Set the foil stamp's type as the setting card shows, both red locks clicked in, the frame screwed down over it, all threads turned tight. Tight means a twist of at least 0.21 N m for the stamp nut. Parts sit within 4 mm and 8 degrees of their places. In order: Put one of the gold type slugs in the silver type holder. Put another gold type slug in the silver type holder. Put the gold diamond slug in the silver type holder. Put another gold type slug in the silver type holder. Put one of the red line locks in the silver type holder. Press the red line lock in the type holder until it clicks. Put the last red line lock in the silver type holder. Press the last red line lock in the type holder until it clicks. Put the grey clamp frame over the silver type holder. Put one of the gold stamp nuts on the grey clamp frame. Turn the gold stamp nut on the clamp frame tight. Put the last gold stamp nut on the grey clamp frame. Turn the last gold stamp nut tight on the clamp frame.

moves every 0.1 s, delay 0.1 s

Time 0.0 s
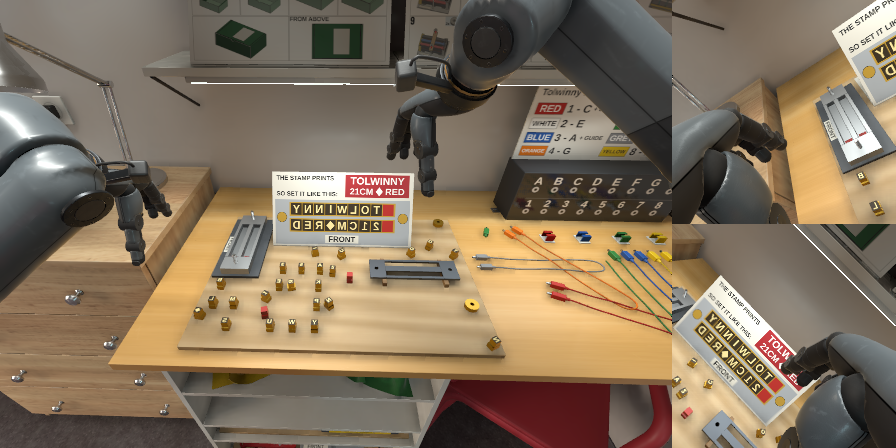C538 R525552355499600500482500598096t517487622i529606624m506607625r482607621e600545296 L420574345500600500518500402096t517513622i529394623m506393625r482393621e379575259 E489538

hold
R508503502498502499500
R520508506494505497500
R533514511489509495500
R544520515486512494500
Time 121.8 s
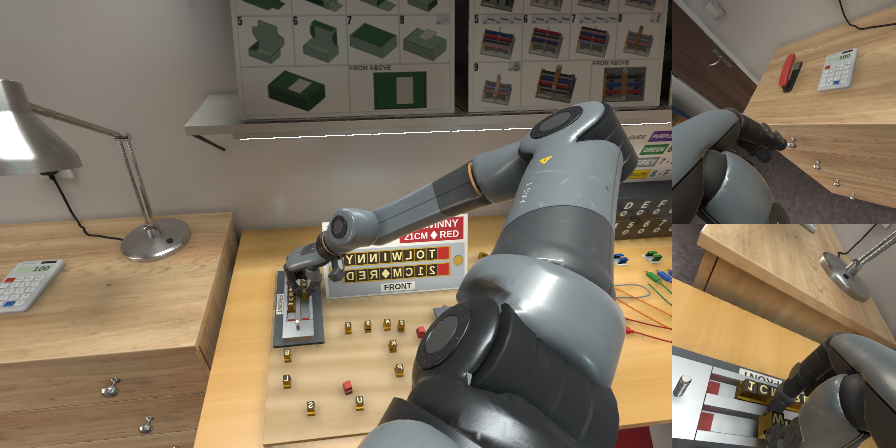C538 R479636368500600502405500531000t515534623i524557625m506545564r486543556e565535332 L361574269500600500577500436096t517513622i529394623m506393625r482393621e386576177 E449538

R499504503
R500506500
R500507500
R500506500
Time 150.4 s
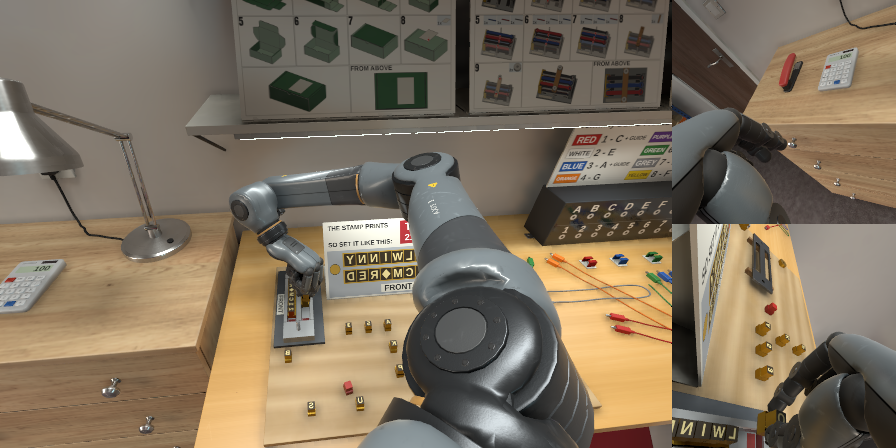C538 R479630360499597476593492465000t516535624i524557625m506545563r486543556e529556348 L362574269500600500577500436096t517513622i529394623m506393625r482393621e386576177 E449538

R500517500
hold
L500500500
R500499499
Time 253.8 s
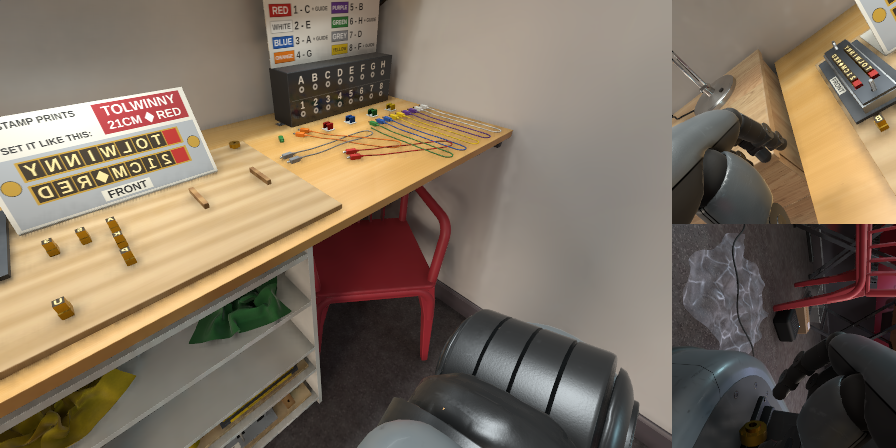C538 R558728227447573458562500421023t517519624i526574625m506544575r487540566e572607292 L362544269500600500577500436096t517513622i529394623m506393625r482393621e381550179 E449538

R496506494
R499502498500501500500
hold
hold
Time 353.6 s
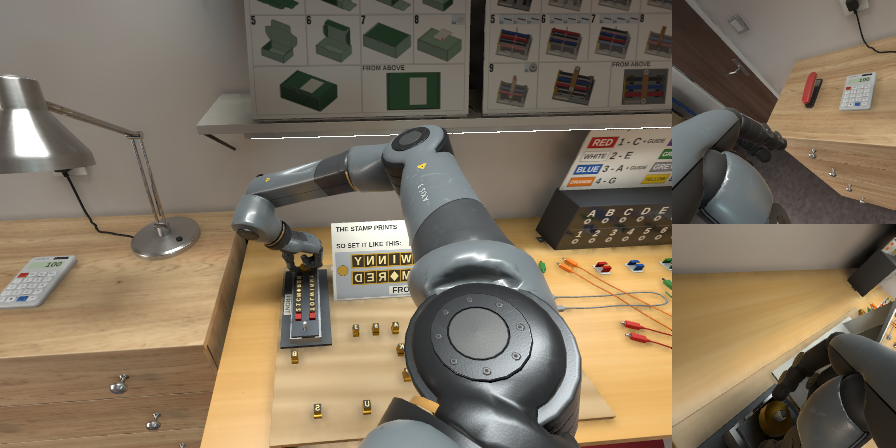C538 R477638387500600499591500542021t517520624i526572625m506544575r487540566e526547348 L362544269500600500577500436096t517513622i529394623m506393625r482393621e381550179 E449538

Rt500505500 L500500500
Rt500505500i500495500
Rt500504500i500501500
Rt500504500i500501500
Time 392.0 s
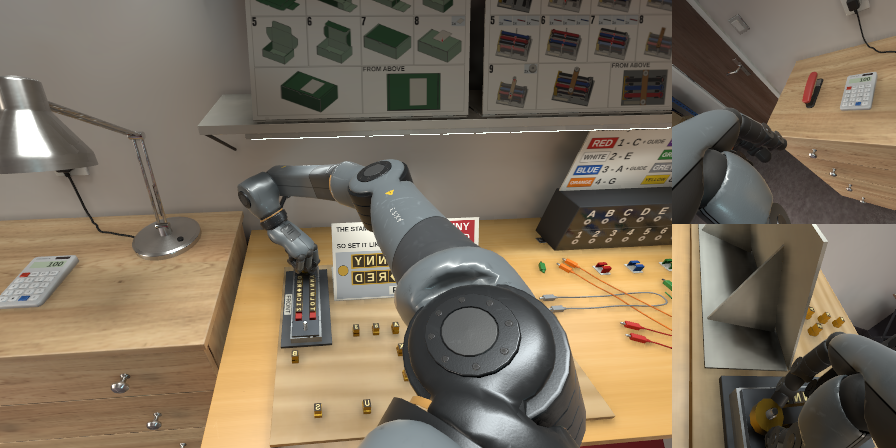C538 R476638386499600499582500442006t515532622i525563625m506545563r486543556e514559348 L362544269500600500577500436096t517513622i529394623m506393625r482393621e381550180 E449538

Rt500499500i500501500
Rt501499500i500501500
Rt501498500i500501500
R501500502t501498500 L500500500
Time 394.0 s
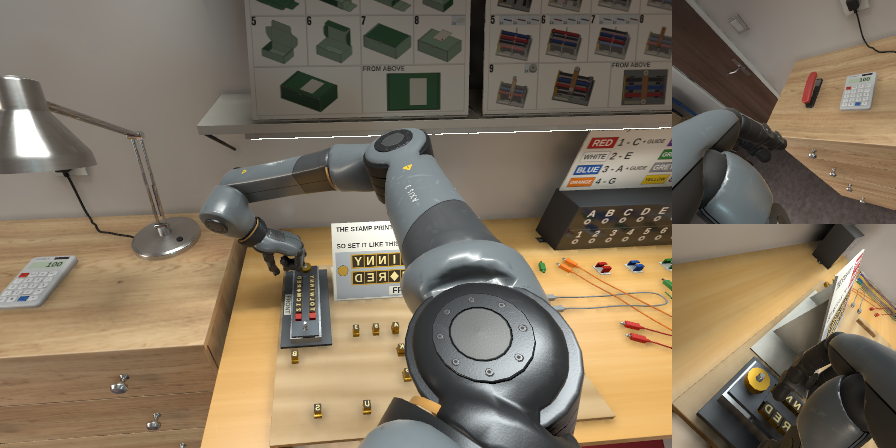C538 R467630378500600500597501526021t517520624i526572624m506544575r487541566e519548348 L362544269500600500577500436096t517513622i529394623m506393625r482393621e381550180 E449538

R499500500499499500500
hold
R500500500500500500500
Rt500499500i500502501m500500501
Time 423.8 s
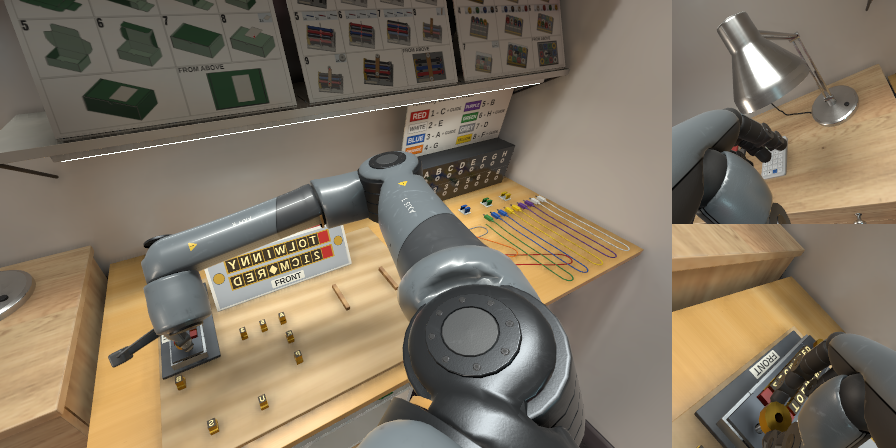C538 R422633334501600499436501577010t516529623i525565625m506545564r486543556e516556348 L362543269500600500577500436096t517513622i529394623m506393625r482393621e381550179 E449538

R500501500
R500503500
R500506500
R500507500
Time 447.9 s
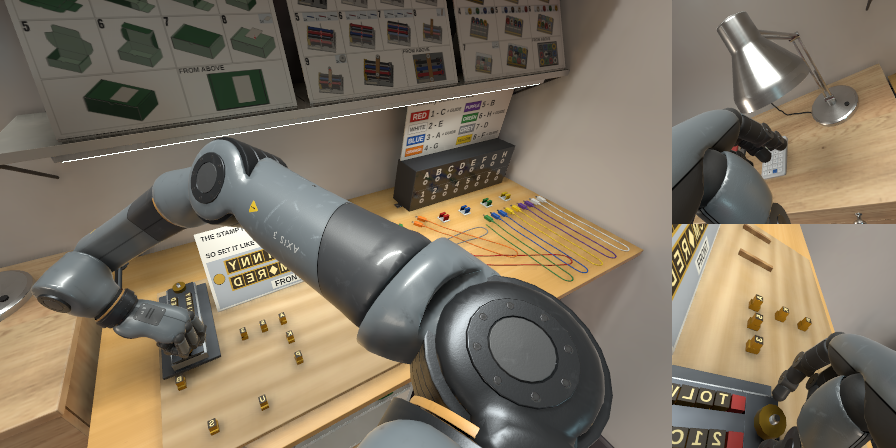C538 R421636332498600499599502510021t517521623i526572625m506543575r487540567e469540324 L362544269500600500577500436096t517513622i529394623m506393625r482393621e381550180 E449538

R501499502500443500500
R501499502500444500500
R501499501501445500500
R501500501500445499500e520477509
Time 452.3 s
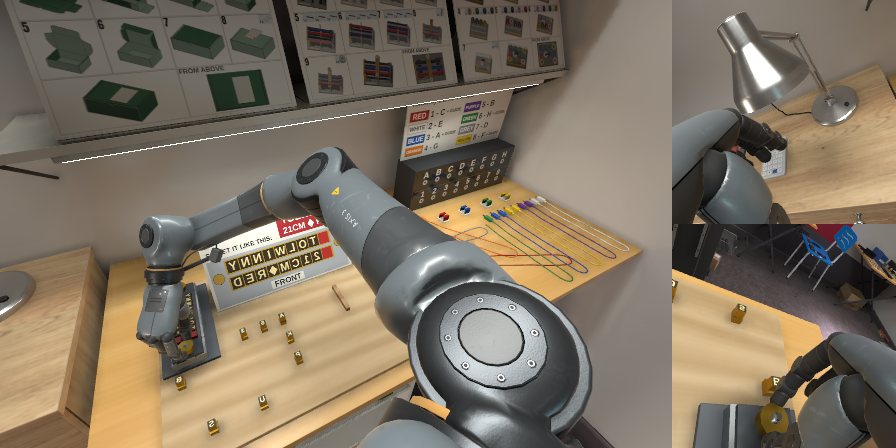C538 R419637334500600501482501402011t516527623i525564624m506545564r487542557e497552343 L362544269500600500577500436096t517513622i529394623m506393625r482393621e381550179 E449538

R502501502500556501500e543480509
R502501501500556501500
R502501500500552502500
R501501498500546502500
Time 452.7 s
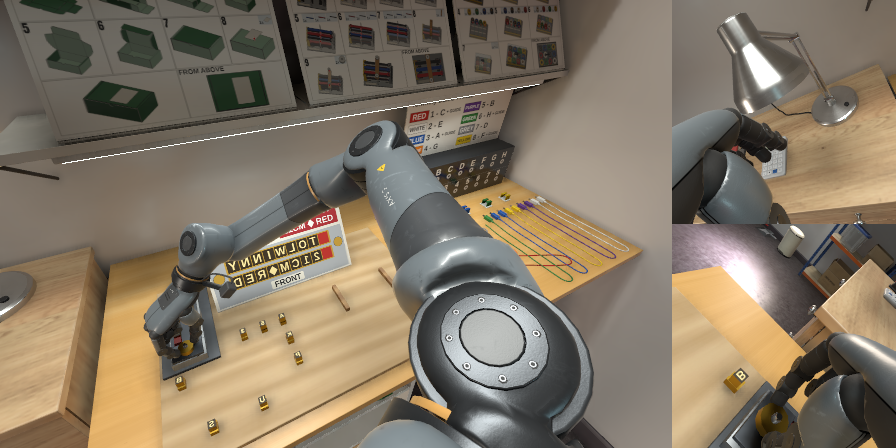C538 R420637335501600501414501448011t516527623i525564624m506545564r487542557e513544347 L362544269500600500577500436096t517513622i529394623m506393625r482393621e381550179 E449538

R501501498500540501500
R501500499500530500500
R500499499500520501500t505513497i499491497r500501500e483475488
R501500499501515500500e494490494
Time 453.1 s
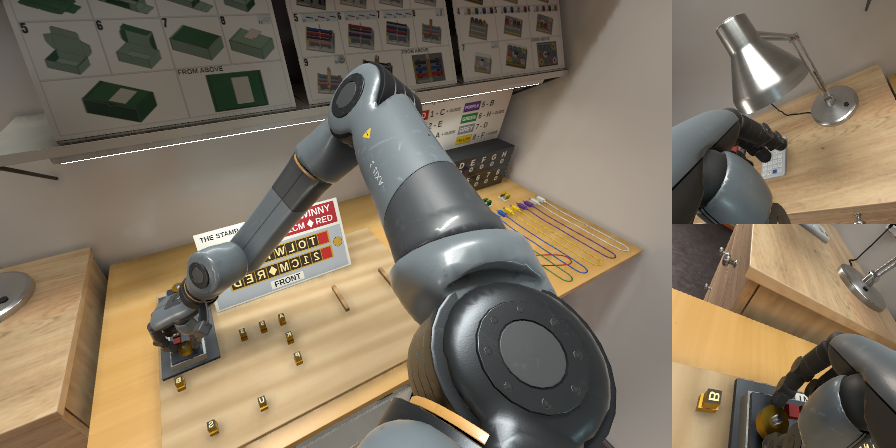C538 R420637335499600500400499505011t515527623i525563624m506545564r487542557e506526342 L362544269500600500577500436096t517513622i529394623m506393625r482393621e381550179 E449538

R502500500501514499500 L501499500
R501500500501514500500e492494496
R501501499501514500500e495498498
R501501500501510499500
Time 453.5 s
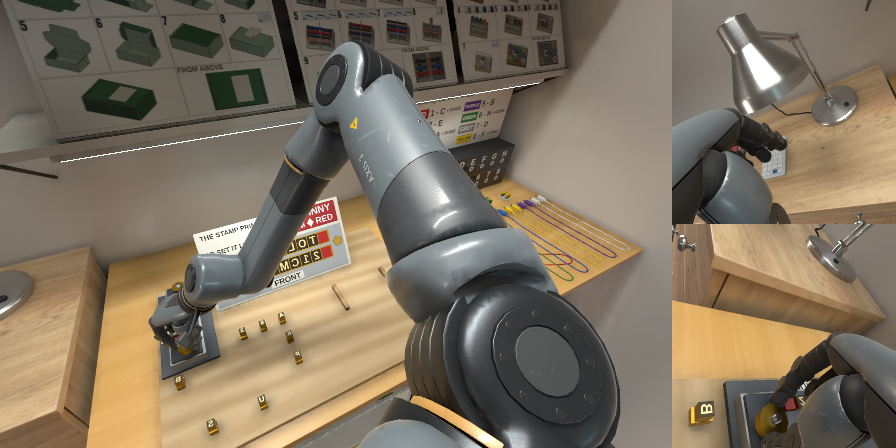C538 R421637336499600501404499527011t516527623i525564624m506545564r486543557e503522340 L362544269500600500577500436096t517513622i529394623m506393625r482393621e381550179 E449538

hold
L500500501
hold
Rt503511497i499491497
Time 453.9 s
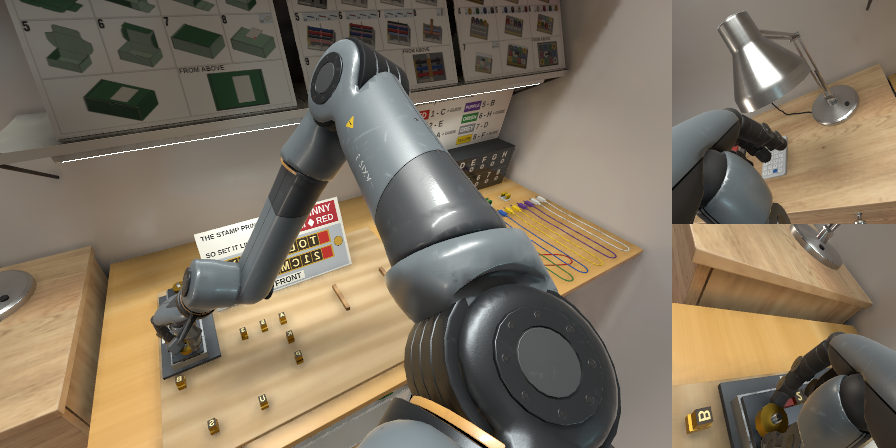C538 R421637336500600501406500535011t516527623i525564624m506545564r486543557e502521340 L362544269500600500577500436096t517513622i529394623m506393625r482393621e381550180 E449538

R500500499501499500500t501504499i499496499
R500500499500497500500t500499500i500501500e507506504
R499499499500484500500t500499500e516512509
R498497499500469501500t500498500i500502500
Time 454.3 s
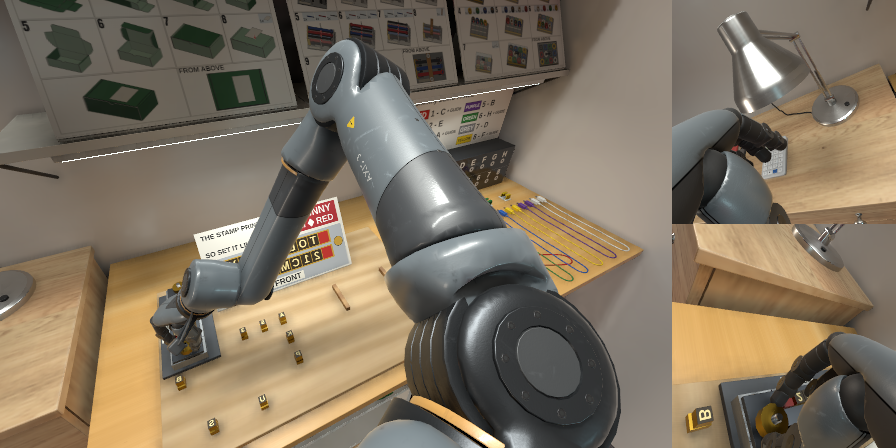C538 R421636336500600502406500533012t516526623i525565624m506545564r486543557e503522340 L362544269500600500577500436096t517513622i529394623m506393625r482393621e381550180 E449538

R498496500500457501500t500498500i500502500
R499497501500450500500t500496500i500504500m500500501
R499499502500447499500i500504500m500499505r500498504
R499500501499446499500i500504500m500500506r500499505
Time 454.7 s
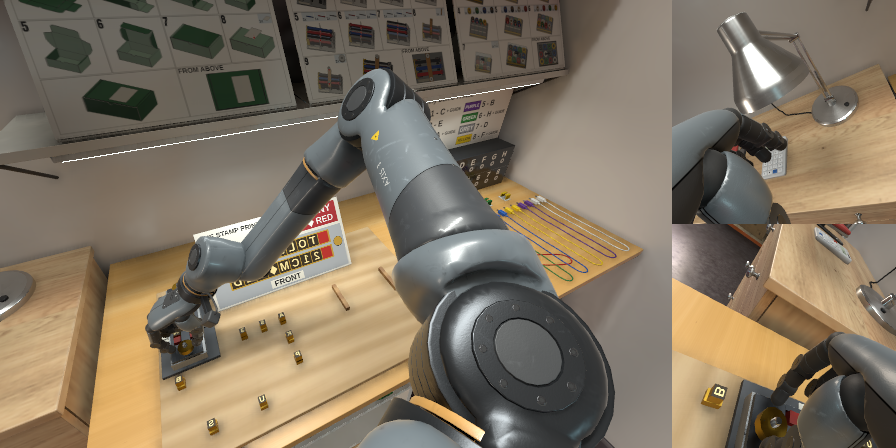C538 R420636335499600502403500475017t516523623i525568624m506545564r486543557e510531345 L361544269500600500577500436096t517513622i529394623m506393625r482393621e381550180 E449538

R499500499499445500500m500500506r500499505
R499499498499445500500t501500500m500500506r500499505
R499499498500446499500r500499505
R499500498500446499500m500500503r500499504
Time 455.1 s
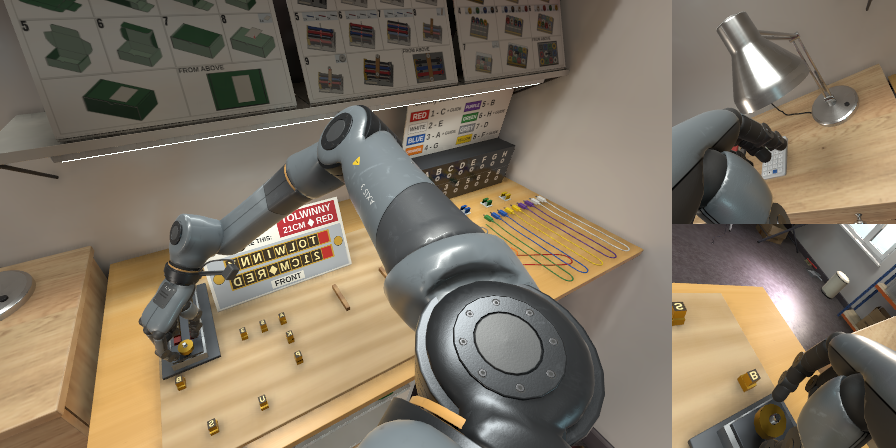C538 R420636335498600501452500412021t516520624i526572625m506544571r487541563e501541345 L362544269500600500577500436096t517513622i529394623m506393625r482393621e381550179 E449538

R499500498500446499500m500500502
R500499498500446499500
R501499498501445499500
R501499498501445499500
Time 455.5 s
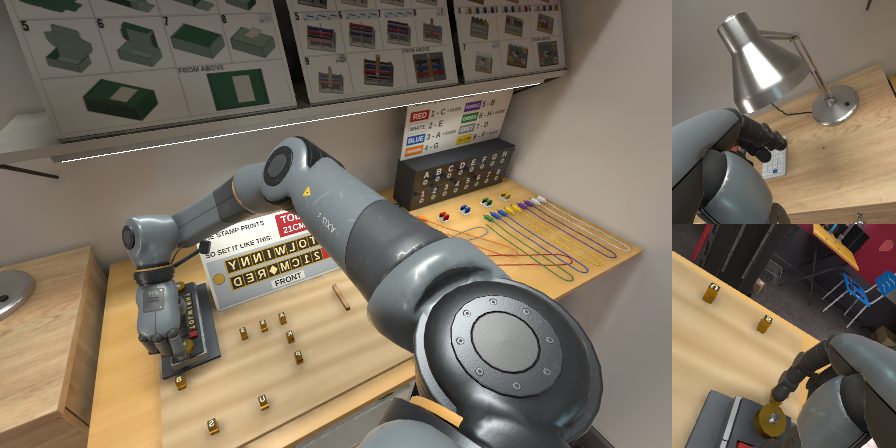C538 R420636333498600500531500405021t517521624i526572625m506544575r487540566e483548337 L362544269500600500577500436096t517513622i529394623m506393625r482393621e381550180 E449538

R501499498501446499500e471494476
R502499499501446500500
R502500499501445499500
R502501500501446499500
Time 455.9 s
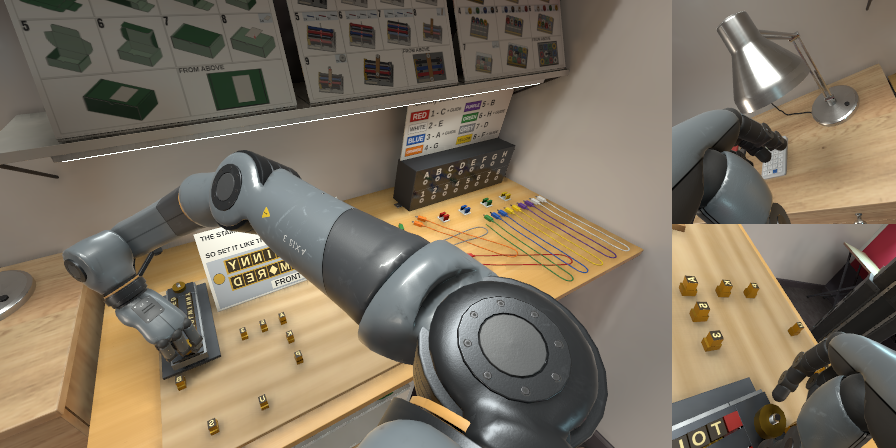C538 R420636332497600499591502458021t517521624i526572625m506544575r487540566e471546328 L362544269500600500577500436096t517513622i529394623m506393625r482393621e381550180 E449538

R502502501501449499500
R501502501501455500500e501485499
R501501500501471500500
R500500500501489500500
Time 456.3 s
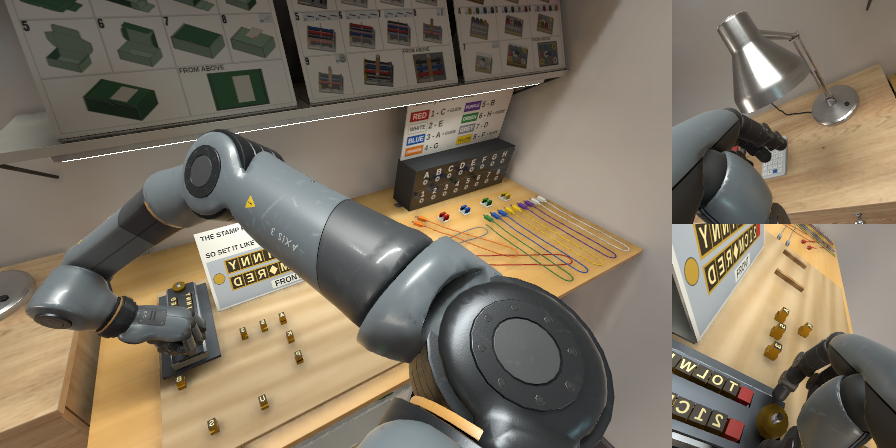C538 R421637332499600499595502532021t517521624i526572625m506544575r487540566e469539324 L362544269500600500577500436096t517513622i529394623m506393625r482393621e381550180 E449538

hold
R500500501500500500500 L500500500
R500500500
Rt500502500
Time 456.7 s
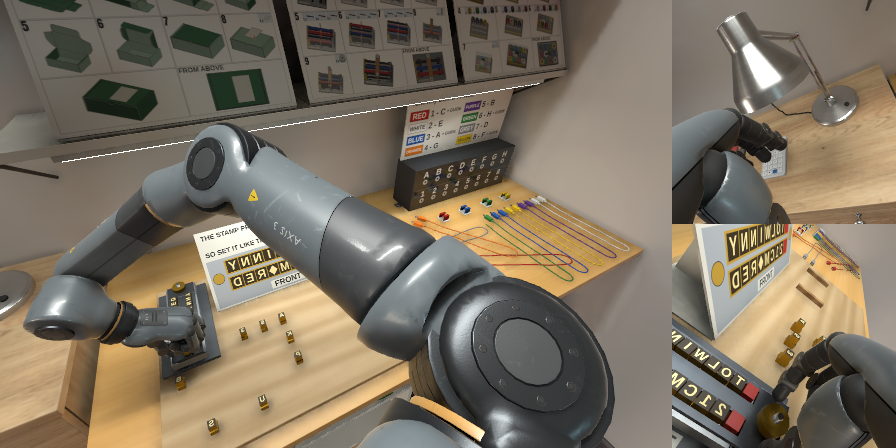C538 R421637332499600499591502542021t517521624i526572625m506544575r487540566e469538324 L362544269500600500577500436096t517513622i529394623m506393625r482393621e381550180 E449538

Rt500505500i500496500
hold
Rt500504500
Rt500504500i500496500
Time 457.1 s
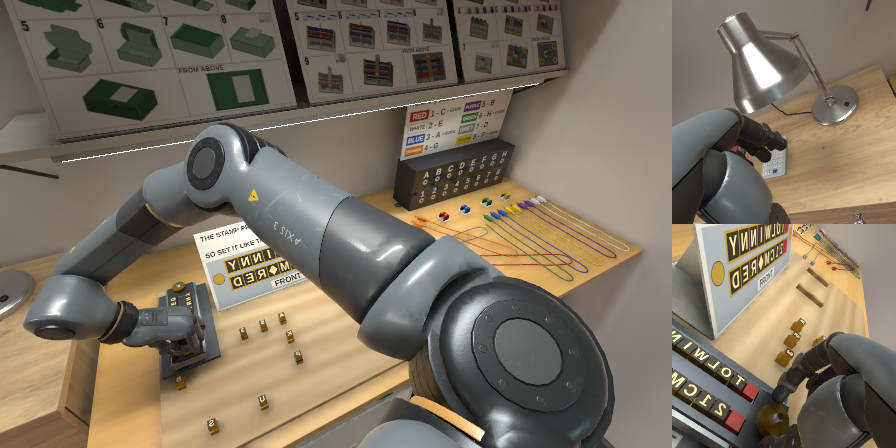C538 R421637332499600499591502542015t517524624i526569625m506544575r487540566e469538324 L362544269500600500577500436096t517513622i529394623m506393625r482393621e381550180 E449538

Rt500504500
Rt500504500i500496500
Rt500503499i500497499
Rt501508498i500493498m500500497r500500498
Rt501512496i499489496r500500497
R500500500500501500500m500500497
R500500500500515500500t501512497i499488497m500500497r500500497
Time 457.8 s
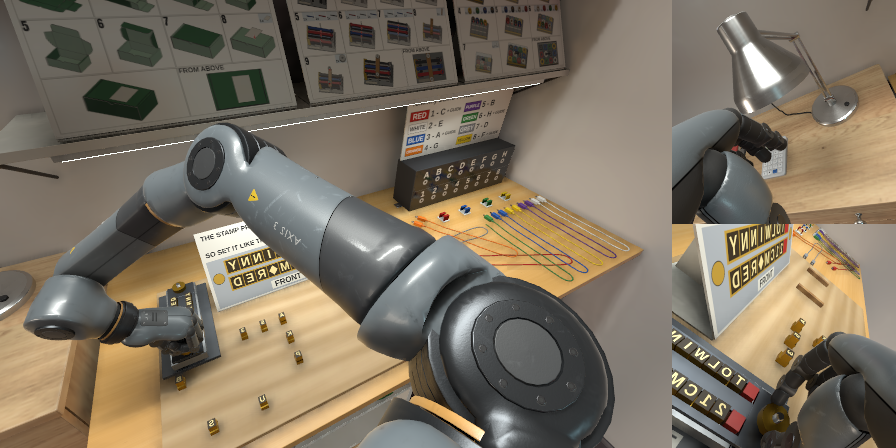C538 R421637332499600499591502541010t517528623i525566624m506544573r487540565e469538324 L362544269500600500577500436096t517513622i529394623m506393625r482393621e381550180 E449538

R499500499500533500500m500500497r500500497
R499500499500545500500m500500497
R499500499499552500500t503512497m500500497r500500497
R499500499499554501500
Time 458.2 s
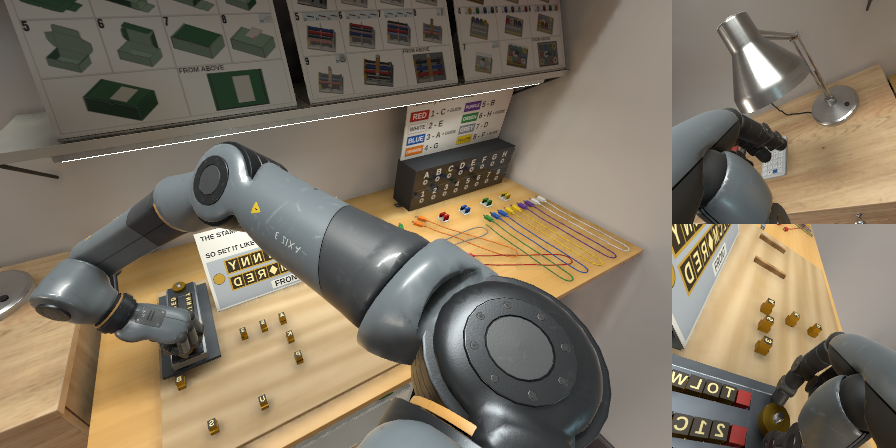C538 R421637332499600500600501500010t515529623i525565625m506544569r487540561e469545325 L362544269500600500577500436096t517513622i529394623m506393625r482393621e381550180 E449538

R498500500500555501500m500500497r500501497
R499500500500555500500
R499500500500555500500m500500497r500501498
R498501500500554501500e535494524
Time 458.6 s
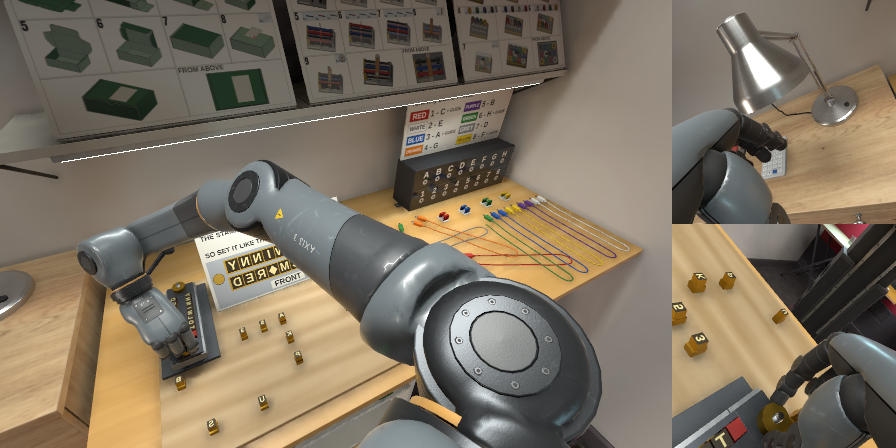C538 R420637333499600500566501425010t516528623i525565625m506544566r487541558e476552332 L362544269500600500577500436096t517513622i529394623m506393625r482393621e381550179 E449538

R499501501500554501500 L500500499
R499500501499555501500m500501499r500501499
R499500501499555501500
R500501501500551501500
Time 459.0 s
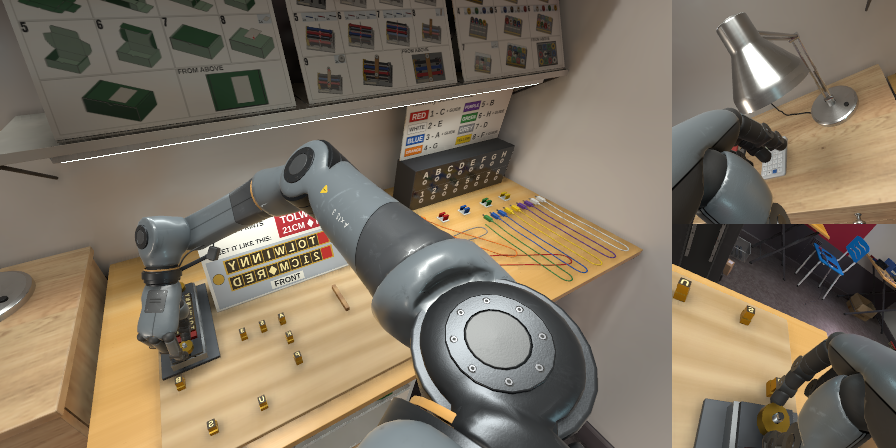C538 R419637334499600501489501401010t516528623i525565625m506544564r487542557e493549342 L362544269500600500577500436096t517513622i529394623m506393625r482393621e381550179 E449538

R500500501500546501500
R499500501500530501500
hold
R499501500
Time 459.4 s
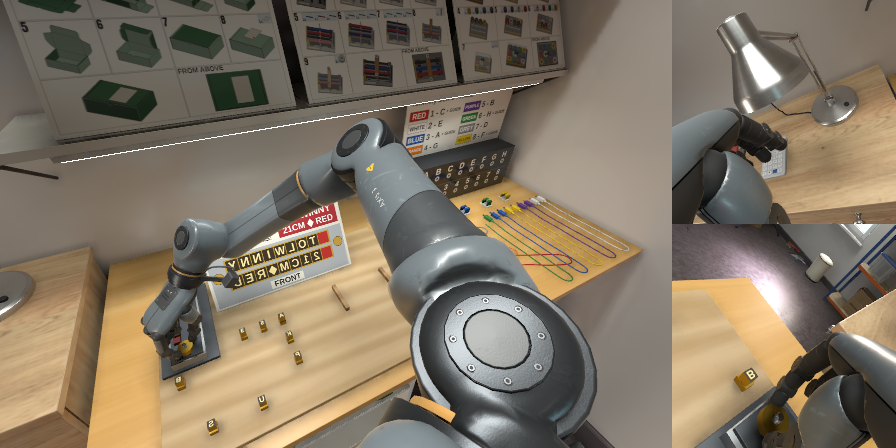C538 R420637335499600501431501427010t516528623i525565625m506545563r486543556e508544347 L362544269500600500577500436096t517513622i529394623m506393625r482393621e381550179 E449538

R499501500500500500500
Rt504513497
L500500500
R499500500500500500500
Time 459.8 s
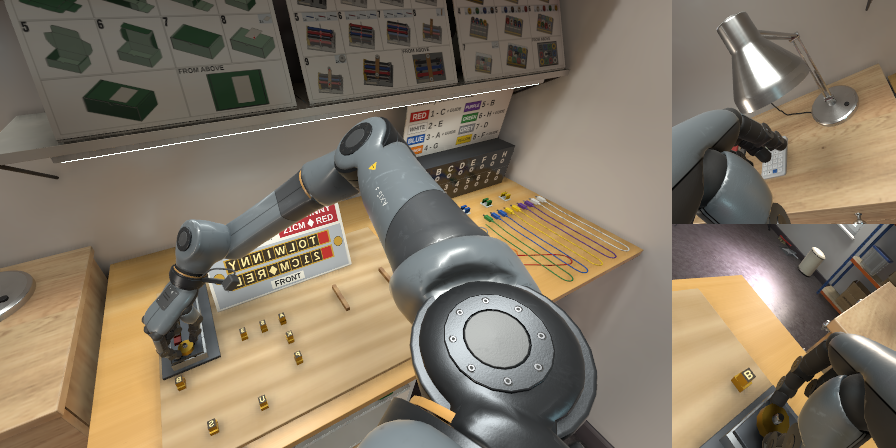C538 R420637335499600501430500429011t516528623i525564625m506545563r486543556e509544347 L362544269500600500577500436096t517513622i529394623m506393625r482393621e381550179 E449538

R500501501500514500500
R500501501500532500500
R501500501501541501500
R501500500501542501500
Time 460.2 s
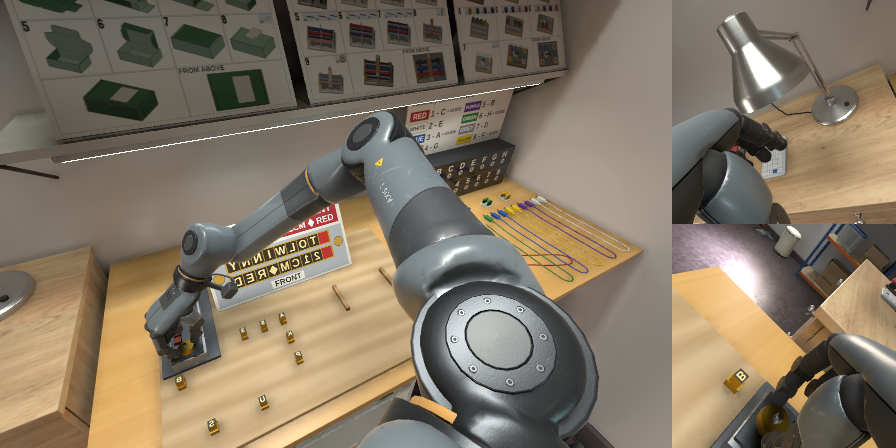C538 R420637335500600501415500447011t516527623i525564625m506545563r486543556e513541347 L362544269500600500577500436096t517513622i529394623m506393625r482393621e381550179 E449538

R500500501500529500500 L499500500
hold
hold
hold
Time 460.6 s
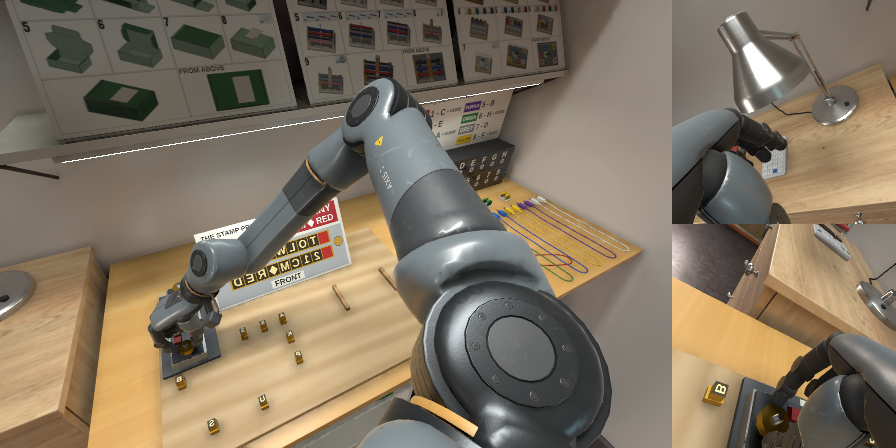C538 R421637336500600501401500486011t516527623i525564625m506545563r486543556e512532346 L362544269500600500577500436096t517513622i529394623m506393625r482393621e381550180 E449538

Rt504511497i499491497
Rt502504499i500496499
Rt499500500i500501500
Rt499499500
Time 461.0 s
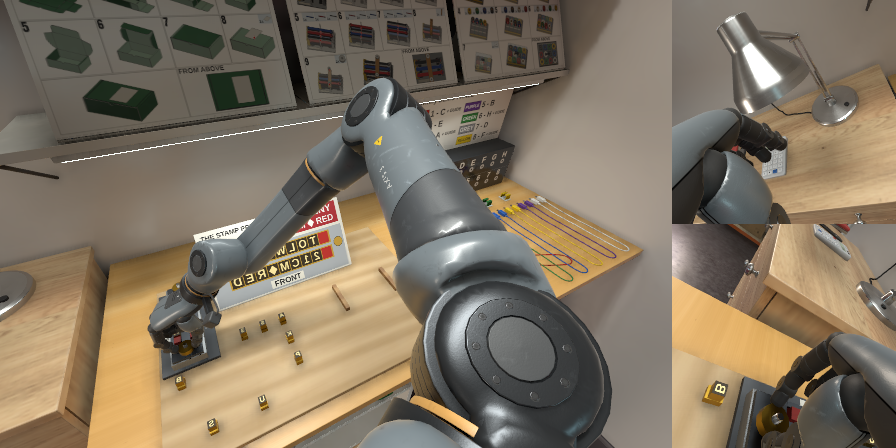C538 R420637335500600501401500486011t517527623i525565625m506545563r486543556e511532345 L362544269500600500577500436096t517513622i529394623m506393625r482393621e381550180 E449538

Rt499499500i500502500
Rt500498500i500502500
Rt500496500i500505500m500500501r500500501
Rt501495500m500499505r500499505
Ri500504500m500498507r500497506
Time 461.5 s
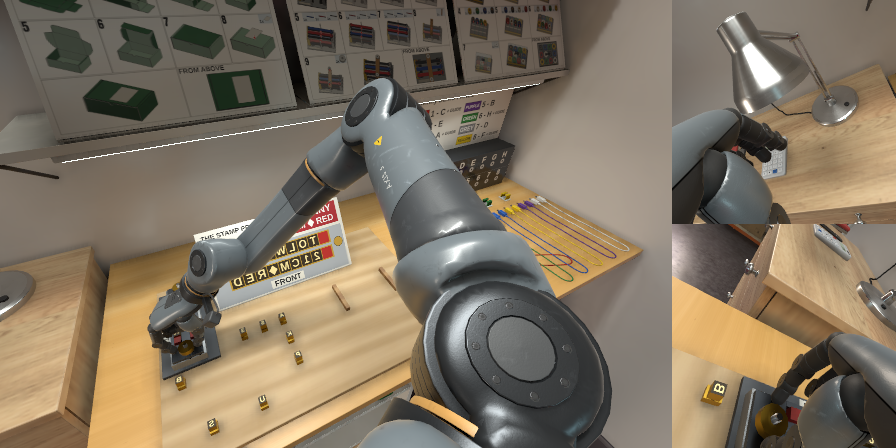C538 R420637336500600501401500486017t516523623i526569625m506545564r486543557e511532345 L362544269500600500577500436096t517513622i529394623m506393625r482393621e381550180 E449538

Rt501498500m500499508r500498507
Rm500500506r500499505
R500497500500494500500m500501504r500500504
R500492500500485500500
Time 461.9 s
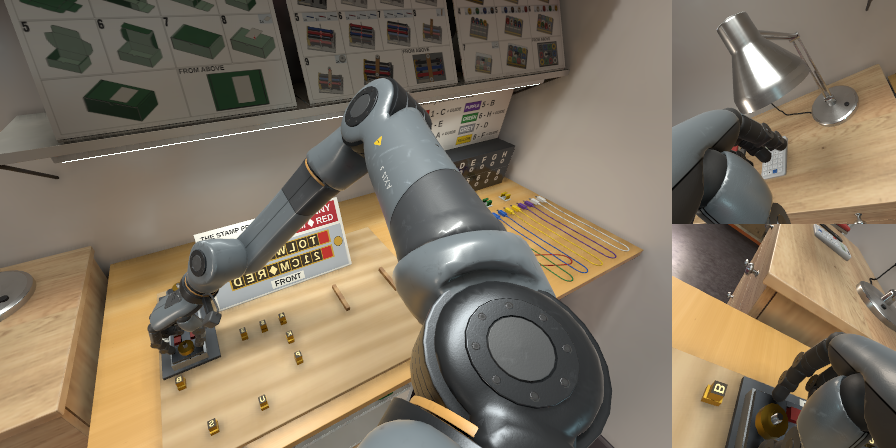C538 R420637335500600501401500485021t517520623i526572625m506543573r487540565e511532345 L362544269500600500577500436096t517513622i529394623m506393625r482393621e381550180 E449538

R501490499500474500500e510514504
R502490498500464500500m500500501e502517503
R502492498499465500500
R501495498499471500500
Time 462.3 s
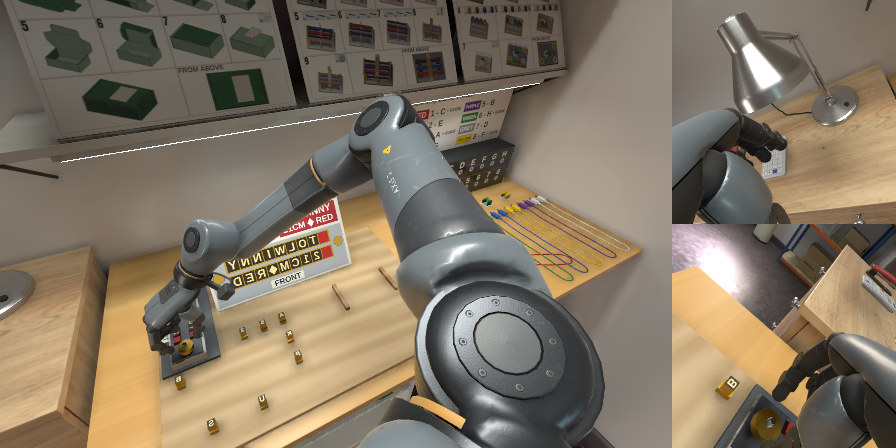C538 R421632335499600502416500445021t517520623i526572625m506544574r487540566e514537347 L362543269500600500577500436096t517513622i529394623m506393625r482393621e381550180 E449538

R500497498500483500500
R500499499500494500500
R501500499
hold
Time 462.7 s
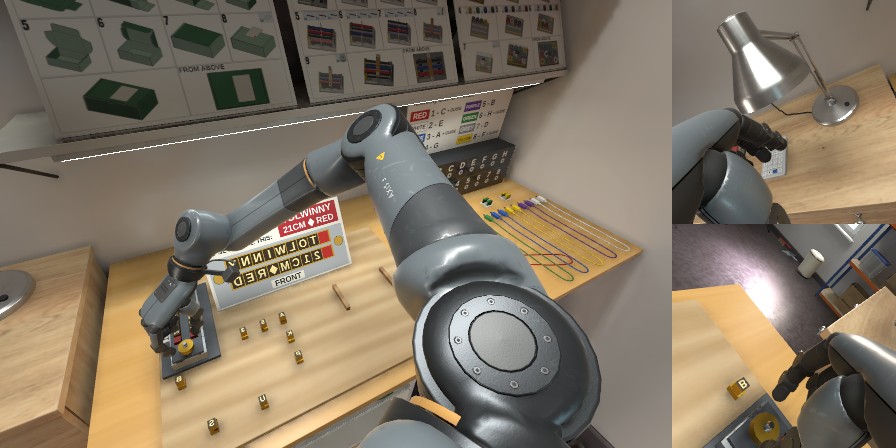C538 R421631334499600501430500429021t517520623i526572625m506544575r487540566e512540347 L362544269500600500577500436096t517513622i529394623m506393625r482393621e381550180 E449538

hold
hold
hold
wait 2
Ri500501500
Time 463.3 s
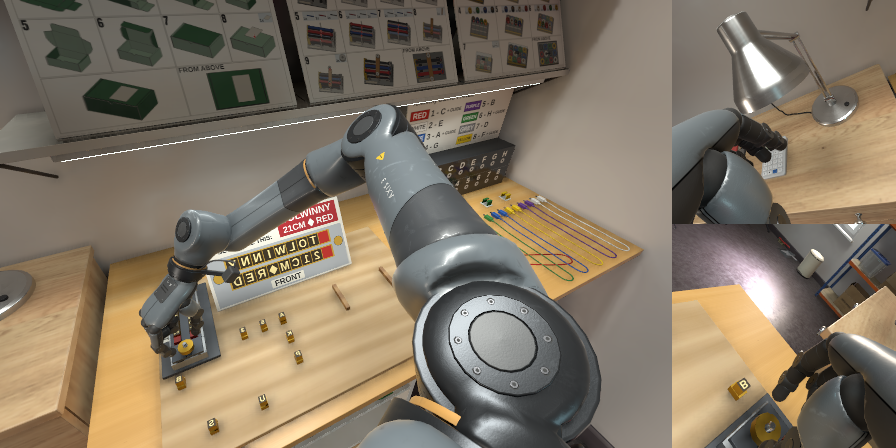C538 R421631334499600501430500429021t517520623i526572625m506544575r487540566e512540347 L362544269500600500577500436096t517513622i529394623m506393625r482393621e381550180 E449538

R500501500t500494501i501508502m500500508
Rt500483502i501516502m500508528
R500500500t500474500i503527500m500535545
Rt500474497i503526497m500557539
Rt500482496m500547522
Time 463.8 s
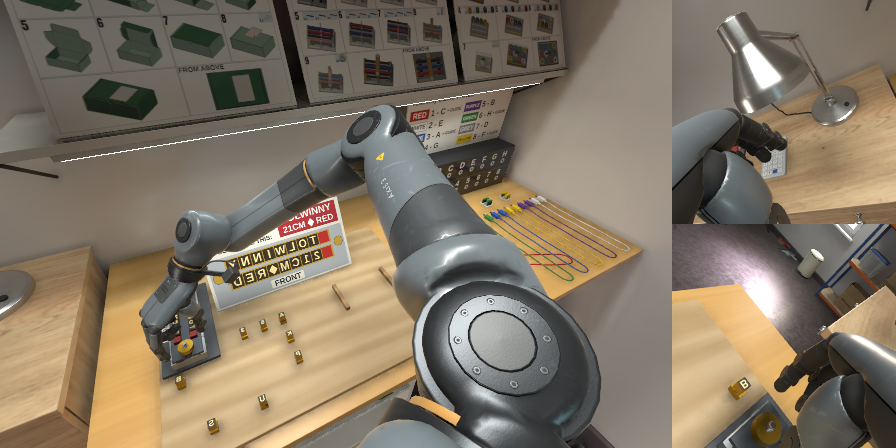C538 R421632334499600501430500429049t516505625i527589627m506552604r487540566e512540347 L362544269500600500577500436096t517513622i529394623m506393625r482393621e381550180 E449538

Rm500530504
Rm500514499
hold
hold
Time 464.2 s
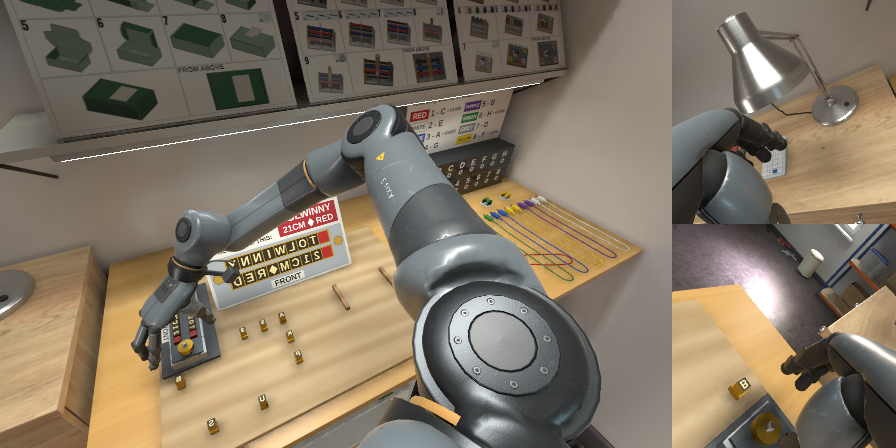C538 R421632334499600501430500429096t516487622i529606624m506603625r487540566e512540347 L362544269500600500577500436096t517513622i529394623m506393625r482393621e381550180 E449538

hold
R500500500500498500500t500512502i500496501m500494500
R500500500500496500500t500518502i499490501m500488500
R500501500500494500500t500518502i499489501m500487501
